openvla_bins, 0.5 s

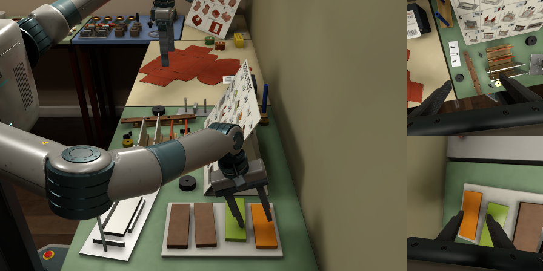R 131 213 964, 33 80 51, -94 27 19, 62. L -122 -276 1289, 1 84 54, -6 54 -84, 128. Base. Camera 758, -1 -84 -54

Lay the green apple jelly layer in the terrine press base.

98 133 132 129 100 172 123 128 128 128 128 128 128 255 128 128 128
